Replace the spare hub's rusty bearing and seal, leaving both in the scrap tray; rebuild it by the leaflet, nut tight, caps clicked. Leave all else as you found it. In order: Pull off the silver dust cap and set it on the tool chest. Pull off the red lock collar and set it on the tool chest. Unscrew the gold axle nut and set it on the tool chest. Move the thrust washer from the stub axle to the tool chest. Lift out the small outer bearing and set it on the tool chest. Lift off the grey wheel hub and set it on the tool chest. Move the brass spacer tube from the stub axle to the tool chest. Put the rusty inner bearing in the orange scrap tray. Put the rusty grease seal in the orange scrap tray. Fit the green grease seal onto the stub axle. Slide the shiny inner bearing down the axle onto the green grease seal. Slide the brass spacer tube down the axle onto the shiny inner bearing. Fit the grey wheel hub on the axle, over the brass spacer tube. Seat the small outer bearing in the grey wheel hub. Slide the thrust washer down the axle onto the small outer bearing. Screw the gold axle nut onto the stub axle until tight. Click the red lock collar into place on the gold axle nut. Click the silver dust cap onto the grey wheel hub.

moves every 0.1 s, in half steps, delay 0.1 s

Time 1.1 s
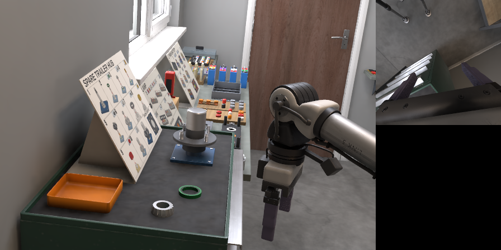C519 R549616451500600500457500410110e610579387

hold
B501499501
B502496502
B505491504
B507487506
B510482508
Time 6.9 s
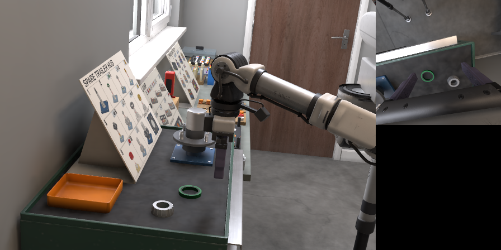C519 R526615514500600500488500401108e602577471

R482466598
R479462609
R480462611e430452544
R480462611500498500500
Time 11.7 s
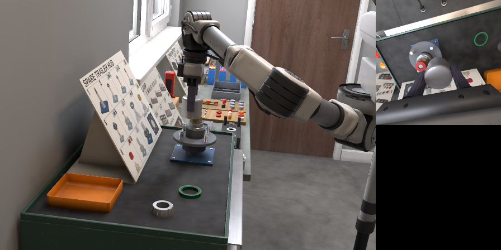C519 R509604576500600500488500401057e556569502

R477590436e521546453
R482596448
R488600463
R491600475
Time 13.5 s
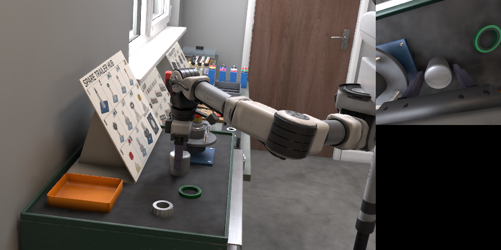C519 R504633563499600500488500401072e560584492

R503406510500500498470
R509398525
R517404542
R523418564500500500500
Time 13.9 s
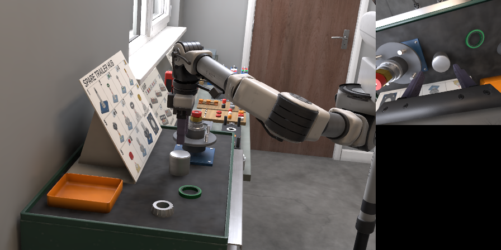C519 R506615567500600500488500401072e559575496

R528432577
R532450589
R532470591
R526496578
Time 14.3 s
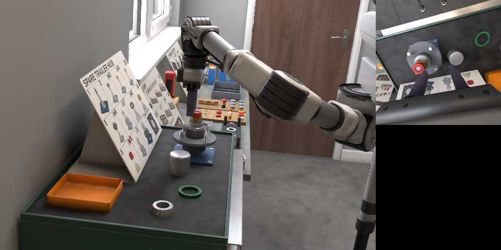C519 R512604584500600500488500401042e553567507

R520518556
R511530529
R503532512502500500460e498506500
R500524502502500500460e502504496
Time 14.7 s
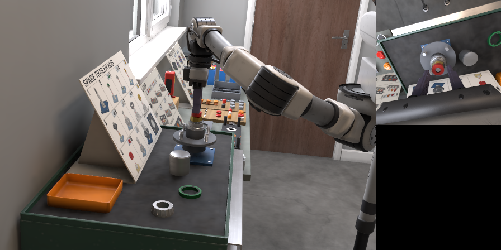C519 R515608592500600500488500401042e551568510

R500512500500500500460e502504496
R500504498500500500467
hold
hold
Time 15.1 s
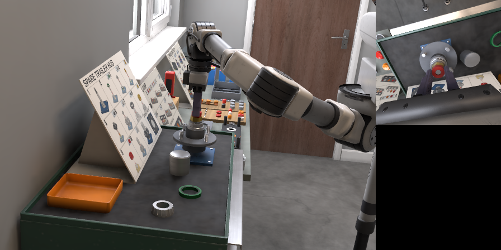C519 R515610592500600500488500401029e551568510

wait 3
R500496500
R500488500
R500478500
R500470496
R496474478
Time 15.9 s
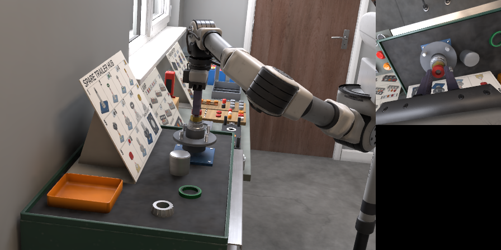C519 R515607592500600501488501401029e551567510

R489482455
R484500425
R480520406
R477538398
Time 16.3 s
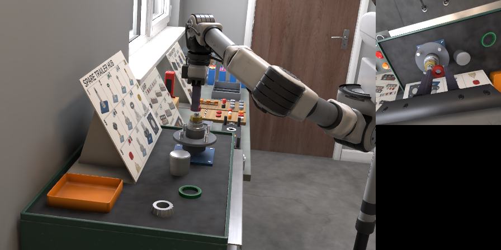C519 R512605581500600501488501401029e556569502

R477548400
R478556404
R478564410e539536450
R481574418e536538456
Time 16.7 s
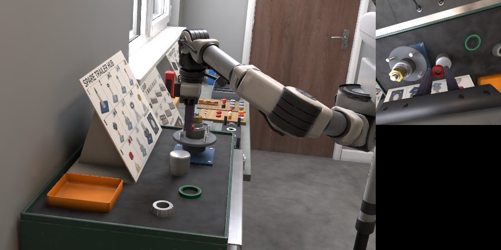C519 R508615561500600501488501401029e564577491

R484582425
R487590439
R491592453
R493580473
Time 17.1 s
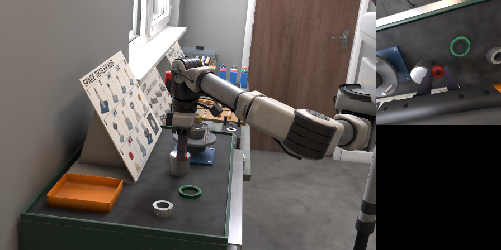C519 R505629548500600501488501401029e568584485

R497562488498500500513
R500536498
R500516500
hold
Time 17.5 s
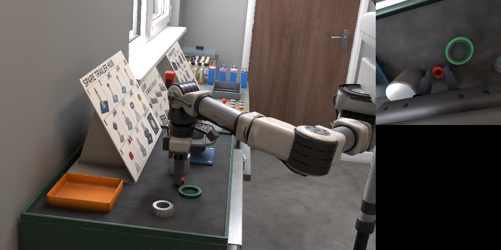C519 R504642545500600500488500401029e570591483

hold
R500500500
hold
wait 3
R500478500
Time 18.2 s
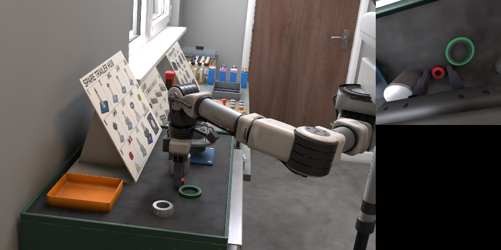C519 R504643545500600500488500401042e570591483

R500454502500500500503
R501424508
R504408516
R505400528
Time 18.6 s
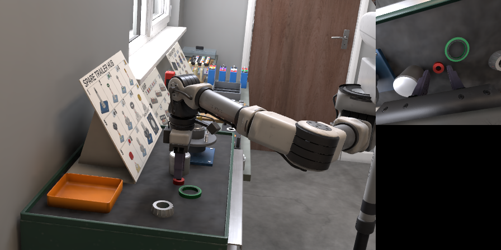C519 R504632546500600500488500401045e569585484

R508402539
R512410555
R515418569
R519432580
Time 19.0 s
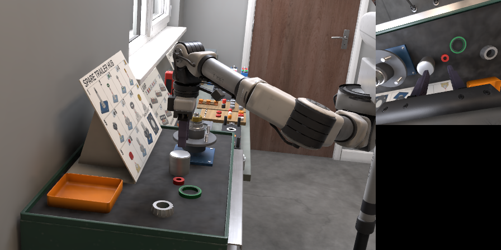C519 R506613554500600500488500401045e565574491

R520444588
R520458596
R523470602502500500500
R523486602
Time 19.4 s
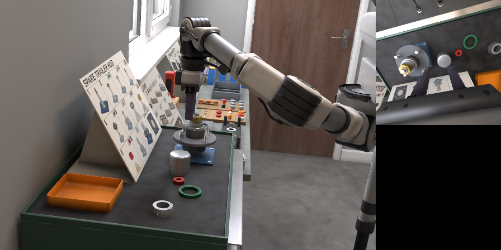C519 R510602573500600500488500401045e558567502

R522500596
R518514575
R511522549e483496526
R504520522
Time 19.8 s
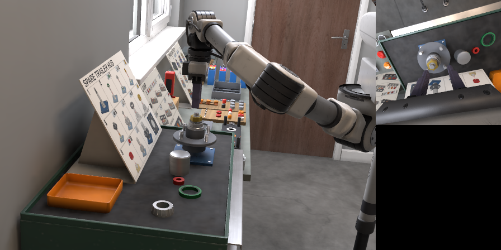C519 R514603590500600500488500401045e552565510

R501512506
R500506500
hold
hold
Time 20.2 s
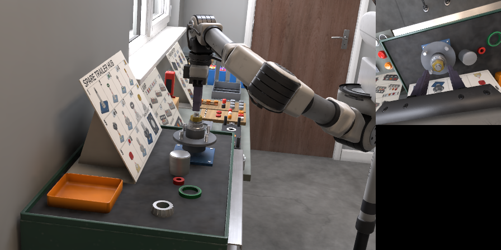C519 R515605592500600500488500401045e552565511

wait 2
R500514500
R500530500
R500540500500502500500
R500538500500502500460
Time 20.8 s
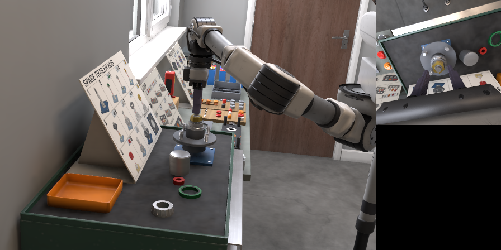C519 R515609592500600501488501401045e551568510

R500526500500500500460
R500514500500500500460
hold
R500502500500500500464
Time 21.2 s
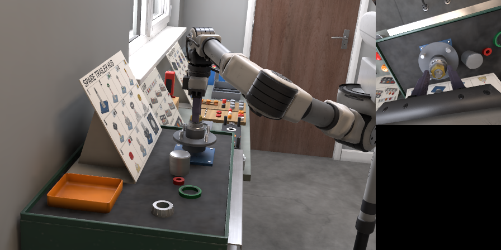C519 R515613592500600501487501401030e550569509

hold
hold
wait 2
R500500500500450500500
R500500500500400500500e510480501
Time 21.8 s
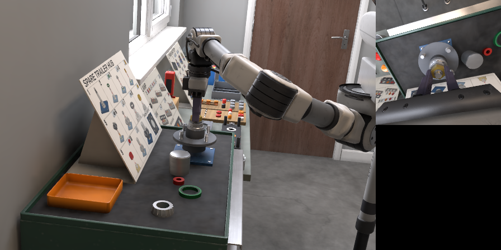C519 R515613592500600501497501400029e551569509

R500500500500372500500e508482501
R500500500500370500500e498504500
R500500500500370500500
R500500500500370498500e498502502
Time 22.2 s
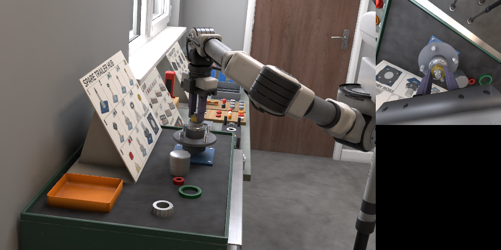C519 R515613592500600501576501435029e552567509

R500500500500370498500e500498502
R500500500500370498500e494508503
R500500500500370498500e500496502
R500500500500370498500e498502502
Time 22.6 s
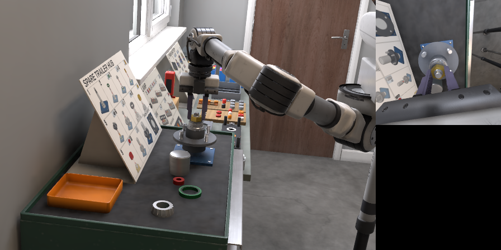C519 R515613592499600500598501519029e552566509

R500500500500370498500e498502502
R500500500500370498500e496504502
R500500500500370498500e498500502
R498500500502370498500e500498500
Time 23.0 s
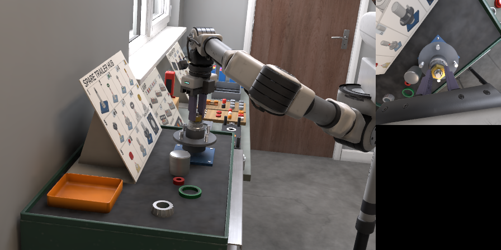C519 R515613592499600500556500583029e552566509

R498500500502370498500e498506498
R498500500502370498500e500500500
R498500500500370500500e498504500
R498500500500370500500e502496500
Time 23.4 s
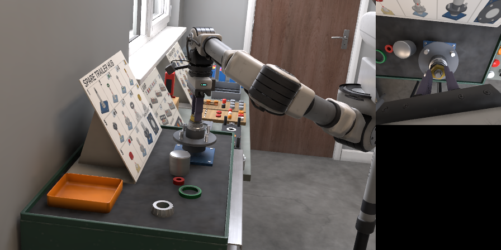C519 R515613592500600500460500591029e552566510

R498500500500370500500e498506498
R498500500500374500500e504494500
R498500500500398500500
R500500500500426500513
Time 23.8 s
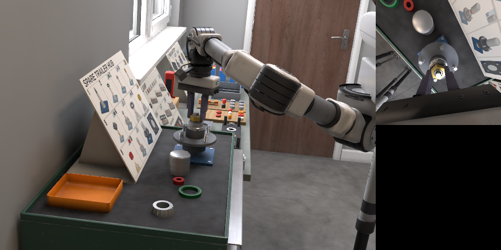C519 R515613592500600500405500532029e552565510

R500500500500458500500
R500500500500480500500
R500500500500492500500
hold
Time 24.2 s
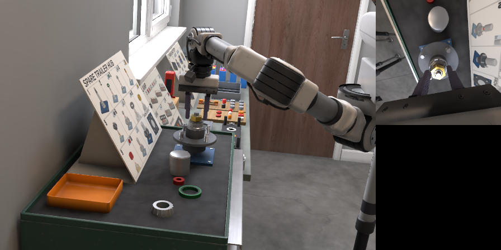C519 R515613592500600500401500512042e554562510

hold
hold
hold
R500500500500550500500
R500500500500600500500
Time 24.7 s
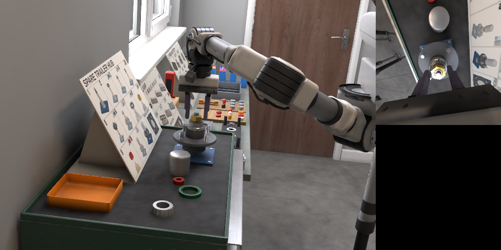C519 R515613592500600500402500521042e553563510

R500502500500628500500e475552497
R498502500500630500500
R500502500500630500500
R500500500500630500500
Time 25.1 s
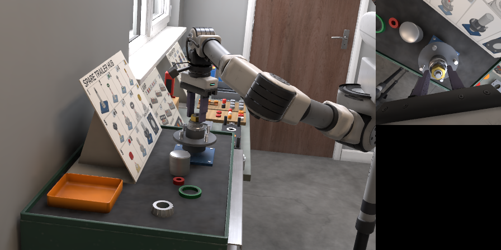C519 R515613592500600500455500590042e549573510

R500500500500630500500e494514501
R500500500500630500500e500500500
R500500500500630500500e504492498
R500500500502630500500
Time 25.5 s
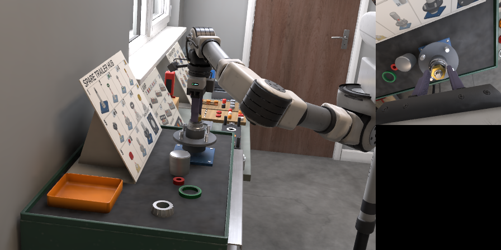C519 R515613592500600500532500595042e548575510

R500500500502630500500e502498498
R500500500500630500500
R500500500500628502500e504488502
R500500500500628500500
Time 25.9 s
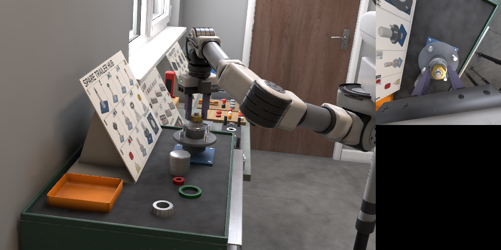C519 R515613592500600500594500534042e548575510

R500500498500630500500e506490497
R500500500500630500500
R500500500500630500500e502494500
R500500502500630500500e498504500
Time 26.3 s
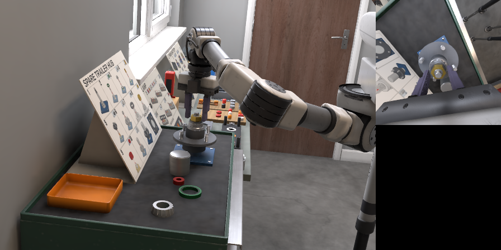C519 R515613592500600500579500438042e548576510

R500500500500630500500e504488500
R500500500500630500500e500500500
R500500500500630500500e500500500
R500500500500626500500e500502500
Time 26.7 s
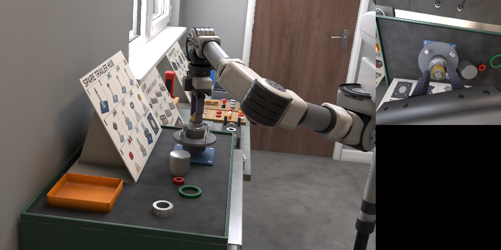C519 R515613592500600500512500401042e548574510

R500500500500608500500
R500500500500586500460
R500500500500554500460
R500500500500526500460
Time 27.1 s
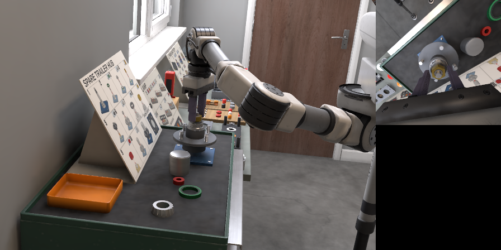C519 R515613592500600500443500418042e547578510

hold
R500500500500502500465
hold
hold
hold
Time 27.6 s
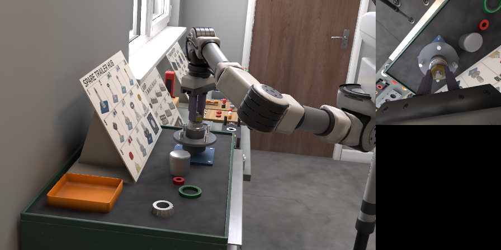C519 R515613592500600500440500420029e547578510

hold
R500500500500450500500
R500500500500400500500
R500500500500372500500e520452496
R500500500500370500500
